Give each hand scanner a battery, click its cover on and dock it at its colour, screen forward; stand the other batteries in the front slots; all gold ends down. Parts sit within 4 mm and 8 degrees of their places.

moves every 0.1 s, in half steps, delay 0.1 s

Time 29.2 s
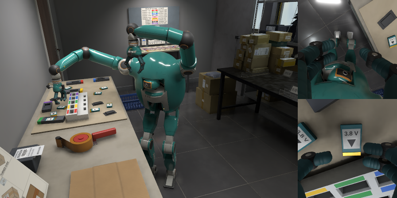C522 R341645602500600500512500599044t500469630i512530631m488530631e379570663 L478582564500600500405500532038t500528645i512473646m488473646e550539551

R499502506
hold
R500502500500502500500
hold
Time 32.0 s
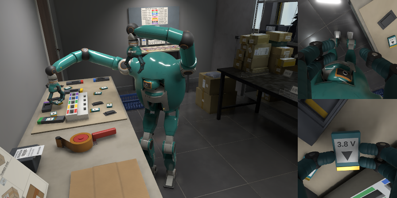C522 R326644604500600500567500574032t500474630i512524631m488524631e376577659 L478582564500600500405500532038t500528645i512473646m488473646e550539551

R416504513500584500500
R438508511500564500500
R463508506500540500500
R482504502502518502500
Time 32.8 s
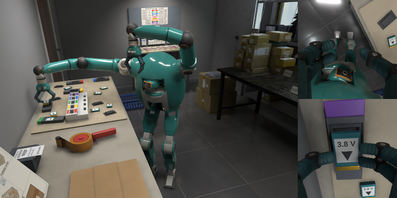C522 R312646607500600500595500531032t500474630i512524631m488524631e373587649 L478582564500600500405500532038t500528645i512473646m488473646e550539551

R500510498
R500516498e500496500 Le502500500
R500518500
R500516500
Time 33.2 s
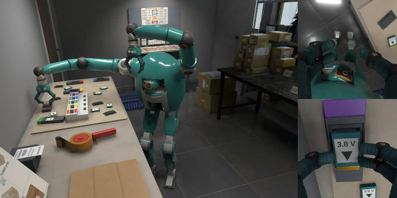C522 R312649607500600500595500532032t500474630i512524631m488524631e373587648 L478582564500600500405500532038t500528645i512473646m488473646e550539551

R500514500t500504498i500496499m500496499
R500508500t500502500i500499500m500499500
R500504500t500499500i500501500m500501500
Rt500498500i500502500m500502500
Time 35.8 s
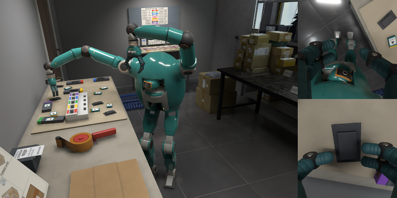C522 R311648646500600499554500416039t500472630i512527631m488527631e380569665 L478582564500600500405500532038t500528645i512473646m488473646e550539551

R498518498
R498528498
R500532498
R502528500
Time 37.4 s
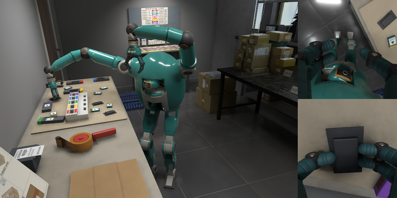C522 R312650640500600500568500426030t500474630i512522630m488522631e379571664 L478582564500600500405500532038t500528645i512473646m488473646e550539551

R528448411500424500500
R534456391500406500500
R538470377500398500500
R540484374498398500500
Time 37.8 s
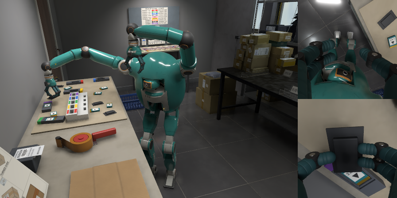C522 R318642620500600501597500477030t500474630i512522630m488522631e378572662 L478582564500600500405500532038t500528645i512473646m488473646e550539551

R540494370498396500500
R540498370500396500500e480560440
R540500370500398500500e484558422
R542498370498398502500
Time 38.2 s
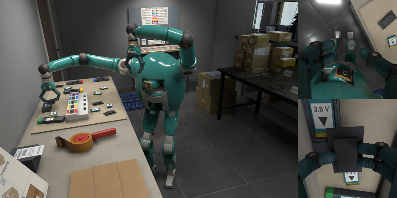C522 R327642592501600501585499552030t500474630i512522630m488522631e374584649 L478582564500600500405500532038t500528645i512473646m488473646e550539551

R542502372498396502500
R540506372500396502500
R540510378500402502500
R536514391500412502500
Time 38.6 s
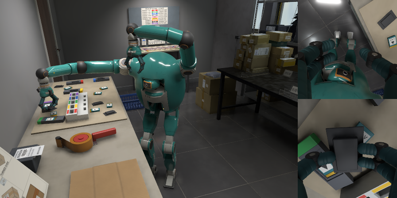C522 R337644562500600500518500598030t500474630i512522630m488522631e376593627 L478582563500600500405500532038t500528645i512473646m488473646e550539551

R525512420500434502500
R516510449500456502500
R507506477500478500500
R503502492500494500500
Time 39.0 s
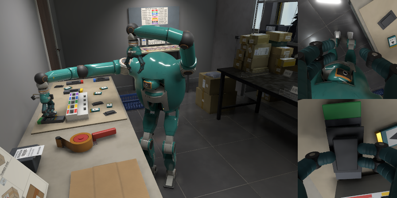C522 R340645552500600500490500600030t500474630i512522630m488522631e380595614 L478582564500600500405500532038t500528645i512473646m488473646e550539551

R500500500
hold
hold
hold
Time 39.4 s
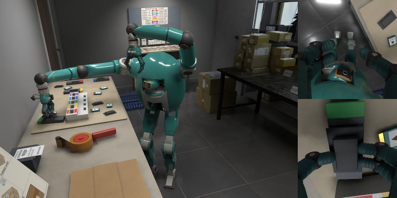C522 R340645552500600500490500600030t500474630i512522630m488522631e380595614 L478582564500600500405500532038t500528645i512473646m488473646e550539551

R502506502
R504514504
R502522504
R500524500
R500522500
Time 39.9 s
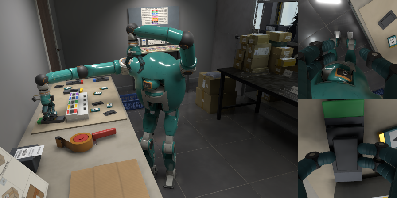C522 R340650553500600500490500600030t500474630i512522630m488522631e380597616 L478582564500600500405500532038t500528645i512473646m488473646e550539551

R500518500
R500520500
R500524500
R500530500
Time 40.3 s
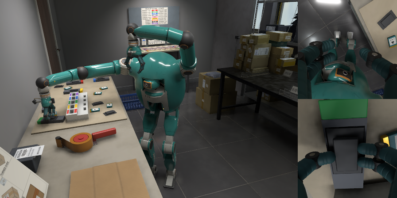C522 R340652553500600500490500600030t500474629i512522630m488522630e380598616 L478581564500600500405500532038t500528645i512473646m488473646e550539551

R500536500
hold
R500530500
R500514500
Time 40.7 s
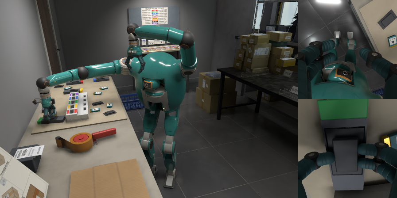C522 R340653553500600499491501600030t500474628i512521629m488521628e380598616 L478582564500600500405500532038t500528645i512473646m488473646e550539551

R500498500t500503500m500498501
R500494500t500501500i500499500m500499500
Rt500499499i500500499m500500499
Rt500497499i500502499m500502499
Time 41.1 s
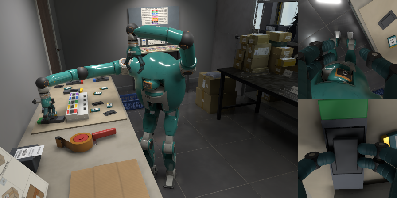C522 R340652553500600500490500600031t500473629i512522630m488522630e379598616 L478582564500600500405500532038t500528645i512473646m488473646e550539551

Rt500497499m500503499
Ri500502500
Rt500500501i500503501m500503501
R500498500i500503501m500503501
R500492500500504500500i500503501
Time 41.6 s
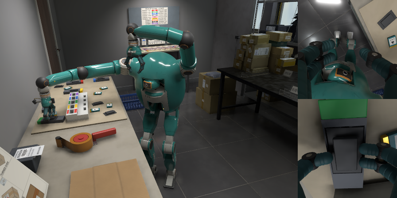C522 R340652553500600500490500600037t500471629i512525629m488525629e380598616 L478582564500600500405500532038t500528645i512473646m488473646e550539551

R500484502500508500500m500502501
R497478512500522500500
R495474524498540500500t500497501i500503501m500503501
R491478541498562500500t500497500
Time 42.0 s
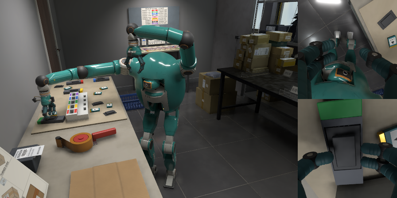C522 R340647555500600500508500600039t500471629i512527630m488527630e378596619 L478582563500600500405500532038t500528645i512473646m488473646e550539551

R490488553500578498500t500498500
R490494559500588498500
R487500563500590498500i500501500m500501500
R488504559500586498500
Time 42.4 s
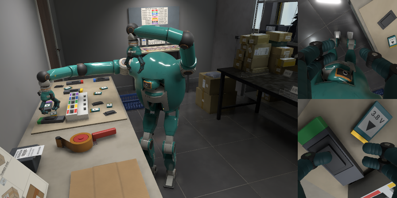C522 R337645568500600500564500577043t500469629i512529631m488529631e375593632 L478582564500600500405500532038t500528645i512473646m488473646e550539551

R491506549500576498500
R494508534500556500500
R498506520500534500500
R499504508500516498500
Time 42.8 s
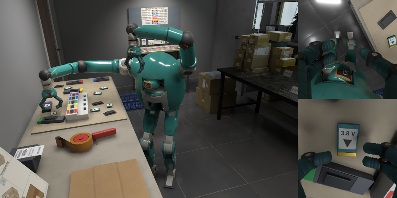C522 R336646576500600500590500545044t500469629i512530631m488530631e374591640 L478582564500600500405500532038t500528645i512473646m488473646e550539551

R500502502500506500500
hold
R500500500500500500500
R498500500
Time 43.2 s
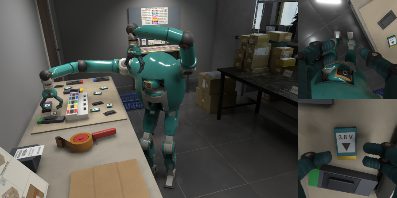C522 R336647576500600500592500540044t500469629i512530631m488530631e374591640 L478582564500600500405500532038t500528645i512473646m488473646e550539551

R498508498
R498518498
R498528498500500498500
R500534498
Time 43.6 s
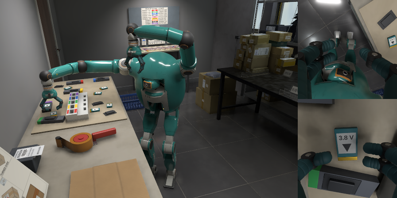C522 R335649576500600500592500540044t500469629i512530631m488530631e373593639 L478582564500600500405500532038t500528645i512473646m488473646e550539551

R500530500
R500522502t500505500i500496500m500496500
R500512500t500506500i500495500m500495500
Ri500495500m500495500
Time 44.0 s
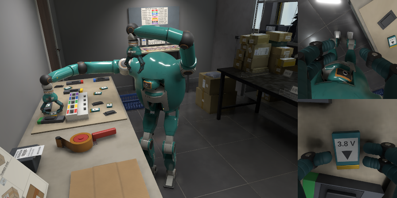C522 R335655576501600500592499540038t500472629i512527631m488527631e373595639 L478582564500600500405500532038t500528645i512473646m488473646e550539551

R500502500t500503500i500495500m500495500
Rt500497500i500495500m500495500
Rt500498500i500499500m500499500
Rt500501499i500499499m500499499
Ri500499499m500499499
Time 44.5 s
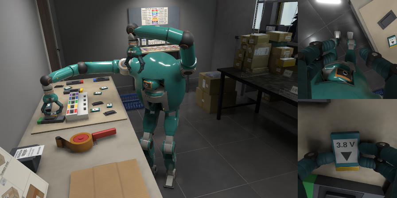C522 R335655576501600500592499540033t500473629i512524631m488524630e373595639 L478582564500600500405500532038t500528645i512473646m488473646e550539551

Rt500504499i500497499m500497499
R500498500
R502488502500506500500i500496499
R506474505500516500500t500504499m500497499
R513450513500538500500t500505498i500496499m500496499
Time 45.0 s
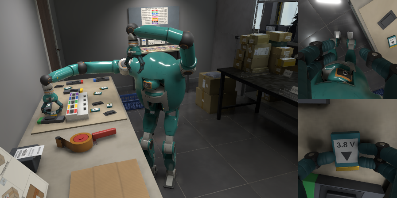C522 R336651577501600500595499532032t500473630i512523631m488523630e373593640 L478582564500600500405500532038t500528645i512473646m488473646e550539551

R524428523500562500500
R534422536500584500500
R543430545498596500500t500506497i500495498m500495498
R550454554498596498500
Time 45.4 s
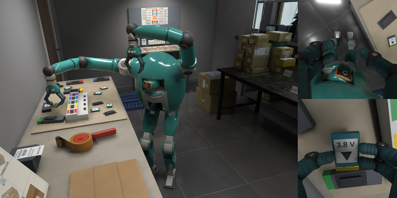C522 R343637583499600500598500478032t500473630i512523631m488523631e374582651 L478582564500600500405500532038t500528645i512473646m488473646e550539551

R552480556500588498500
R543498545500568498500
R529504529500544498500
R515504514500520498500
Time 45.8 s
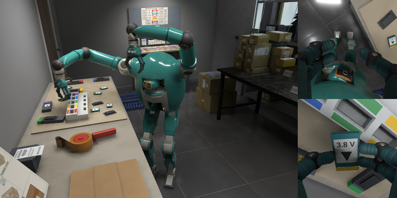C522 R352635593499600500575501434032t500474630i512523631m488523631e379570662 L478582564500600500405500532038t500528645i512473646m488473646e550539551

R504502504500506498500
hold
hold
hold
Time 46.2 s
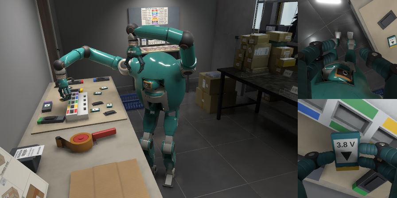C522 R353635593500600500573500432032t500474630i512523631m488523631e379569662 L478582564500600500405500532038t500528645i512473646m488473646e550539551

B495496496
B487489488
B477482480
B469476474
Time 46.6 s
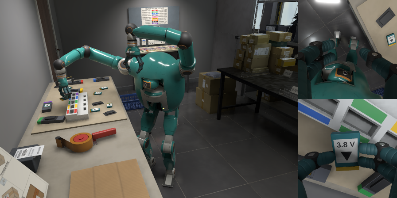C522 R349635604500600500571500429032t500474630i512523631m488523631e377569673 L473582570500600501406500535038t500528645i512473646m488473646e544539556

B463471469
B460469466
B460469466
B463471468
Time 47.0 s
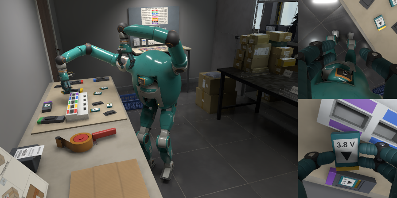C522 R338635641500600500563500423032t500474630i512523631m488523631e374569706 L459582596500600500410500544038t500528645i512473646m488473646e529539574

B468475472
B475480478
B484487486
B493494494
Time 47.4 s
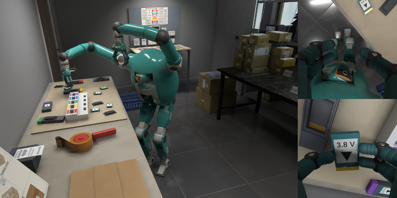C522 R333635669500600499558499418032t500473630i512523631m488523631e373569730 L450581615500600500413500550038t500528645i512473646m488473646e519539587

B497496496
B494492493
B487485487
B481478481
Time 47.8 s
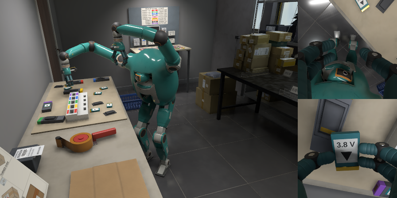C522 R331635678500600500556500417032t500474630i512523631m488523631e373569737 L447582620500600501415500552038t500528645i512473646m488473646e515539591

B477472476
B474469473
B472467472
B471467472
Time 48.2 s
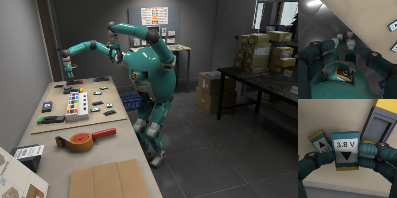C522 R326635705500600500550500413032t500474630i512523631m488523631e371569763 L437582639500600500419500558038t500528645i512473646m488473646e502539606

B472468473
B474470474
B478474477
B483480482
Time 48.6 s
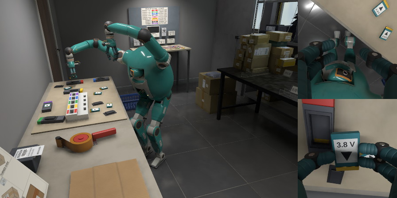C522 R322635738500600500542500409032t500474630i512523631m488523631e372569790 L427582664500600500424500565038t500528645i512473646m488473646e490539624

B488486488
B494493494
hold
hold
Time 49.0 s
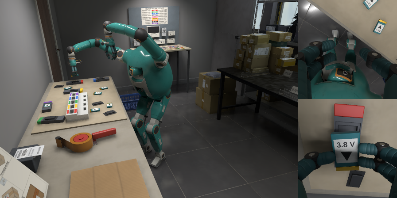C522 R322635745500600500541500409032t500474630i512523631m488523631e373569798 L425582669500600500425500566038t500528645i512473646m488473646e487539629

R498506498500508500500 B500500500
R496514502500514500500
R494524503500516500500
R494532499500516500500
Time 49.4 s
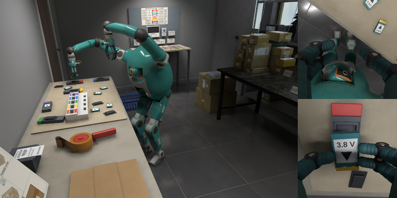C522 R321639745500600500531500405032t500474630i512523631m488523631e372570797 L425582669500600500425500566038t500528645i512473646m488473646e487539629

R496538496
R500540498
R500538500500500500500
R500534502
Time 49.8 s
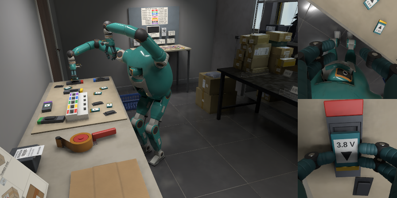C522 R320646744500600500529500404032t500474630i512523631m488523631e371573797 L425582668500600500425500566038t500528645i512473646m488473646e487539629

R500526500
R500518500t500505498i500496499m500496499
R500510500t500502500i500499500m500499500
Rt500499500i500501500m500501500
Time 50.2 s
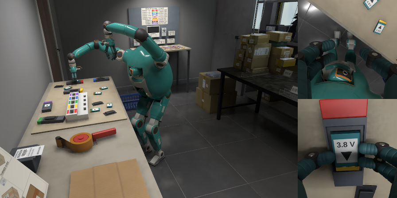C522 R320651744500600500529500404032t500474630i512523631m488523631e370574796 L425582668500600500425500566038t500528645i512473646m488473646e487539629

Rt500497500i500502500m500502500
Rt500496500i500503500m500503500
R500500500t500498500i500504500m500503500
hold
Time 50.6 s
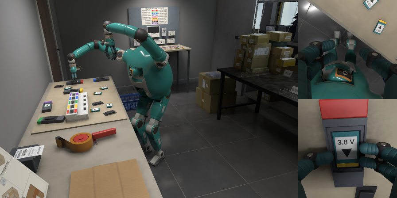C522 R320651744500600500529500404038t500471630i512526631m488525631e370574796 L425582668500600500425500566038t500528645i512473646m488473646e487539629

Rt500501500
R501492494500498500500m500501500
R498482486500492500500t500498500i500503500m500504500
R494474463500478500500
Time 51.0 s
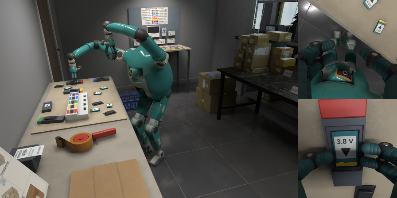C522 R320649743500600500531500405039t500471630i512528631m488527631e370575796 L425582668500600500425500566038t500528645i512473646m488473646e487539629

R491470437500466500500
R486476410500452500500
R484486392500442500500
R484498390502442502500
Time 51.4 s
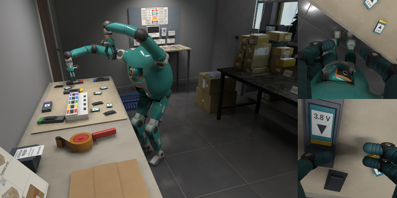C522 R317644722501600500566499425044t500469630i512530631m488530631e361588785 L425582668500600500425500566038t500528645i512473646m488473646e487539629

R487504402502450502500
R490508428500462502500
R493508455500476502500
R496506481500490502500
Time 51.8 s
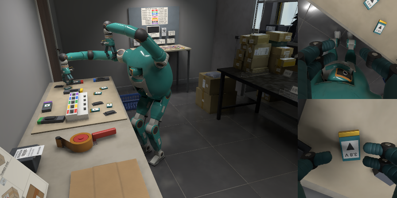C522 R315646708500600500582500443044t500469630i512530631m488530631e357596770 L425582668500600500425500566038t500528645i512473646m488473646e487539629

hold
R500500502500500500500
hold
R500502500
R502510498
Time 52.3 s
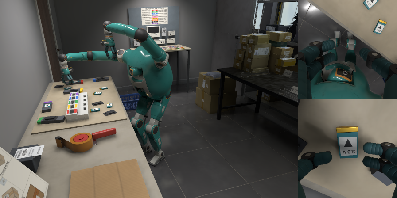C522 R315646708500600500582500443044t500469630i512530631m488530631e356596769 L425582668500600500425500566038t500528645i512473646m488473646e487539629

R502520498500498498500
R502530500
R500534500498500500500
R500532500
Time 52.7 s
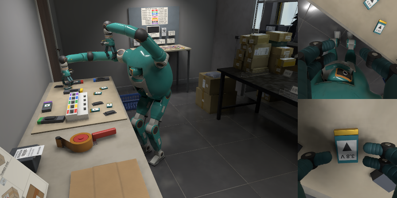C522 R315652708501600500583499444044t500469630i512530631m488530631e357598769 L425582668500600500425500566038t500528645i512473646m488473646e487539629

R500524500t500506500i500495500m500495500
R500514500t500507500
R500506500i500495500m500495500
Ri500495500m500495500
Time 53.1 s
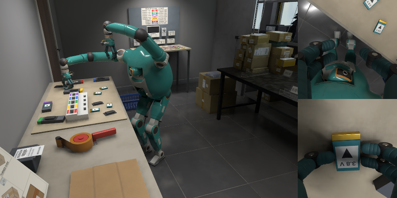C522 R315655708500600500583499444034t500475630i512526631m488526631e357600770 L425582668500600500425500566038t500528645i512473646m488473646e487539629

Rt500497500i500499500m500495500
Rt500498499i500499499m500499499
Rt500501498i500498498m500499498
Ri500498499m500499499
Rt500504499i500497499m500497499
R500498500
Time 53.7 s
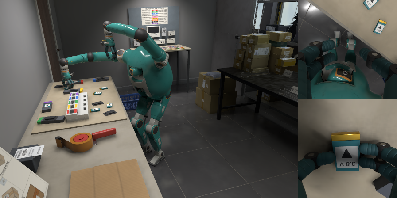C522 R315655708501600500583499444033t500474629i512524630m488523630e357600770 L425582668500600500425500566038t500528645i512473646m488473646e487539629

R500490498500496500500
R502480498500488500500i500496499m500496499
R505464494500468500500t500505498
R511454487502444502500i500495499m500495499
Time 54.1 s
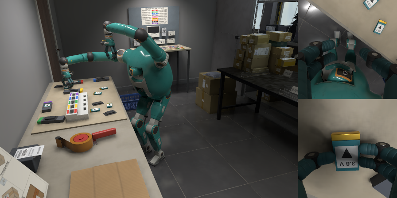C522 R316650707501600500591499459032t500474629i512523630m488523630e357598769 L425582668500600500425500566038t500528645i512473646m488473646e487539629

R519456478502420502500
R525468471500404500500
R532482461500396500500
R537494456500392502500
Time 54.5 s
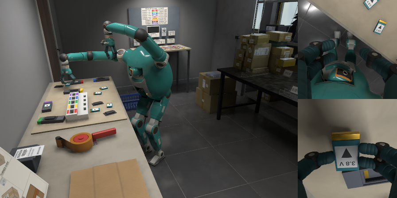C522 R322644700500600500596500529032t500474630i512523631m488523631e356597766 L425582668500600500425500566038t500528645i512473646m488473646e487539629

R539500454502392502500
R537498454502392500500
R537498456500392500500
R539500456500394500500
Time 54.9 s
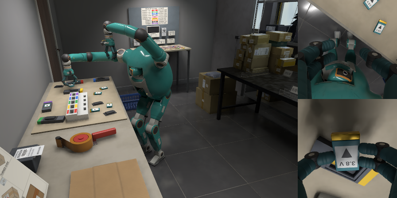C522 R329644692500600500554500584032t500474630i512523631m488523631e355598760 L425582668500600500425500566038t500528645i512473646m488473646e487539629

R537504460500398502500
R530508463500406500500
R521508474500430500500
R512508485500456500500
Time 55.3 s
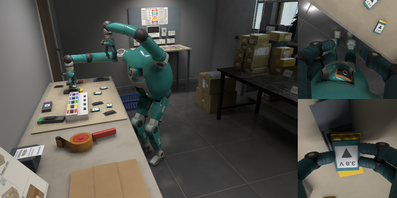C522 R335645684500600500487500599032t500474630i512523631m488523631e355600754 L425582668500600500425500566038t500528645i512473646m488473646e487539629

R505506494500478500500
R502502498
hold
hold
R498504500
